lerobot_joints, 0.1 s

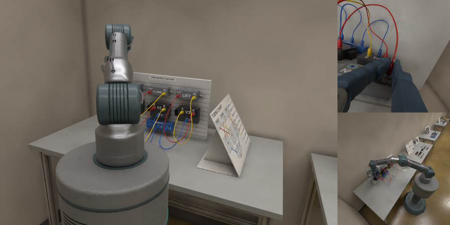R joints -37 58 46 0 76 33, 619 450 260, 0 0 -100, -7 100 0, 11. Torso joints 254. Base. Camera -542 -455 593, 85 43 -31, 46 -89 3
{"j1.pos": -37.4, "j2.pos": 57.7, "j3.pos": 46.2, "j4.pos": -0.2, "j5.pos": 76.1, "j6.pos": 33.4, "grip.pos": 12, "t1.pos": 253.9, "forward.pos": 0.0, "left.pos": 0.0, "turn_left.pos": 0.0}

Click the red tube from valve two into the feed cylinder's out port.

{"j1.pos": -37.6, "j2.pos": 57.2, "j3.pos": 47.1, "j4.pos": -0.5, "j5.pos": 75.3, "j6.pos": 33.6, "grip.pos": 28, "t1.pos": 253.9, "forward.pos": 0.0, "left.pos": 0.0, "turn_left.pos": 0.0}
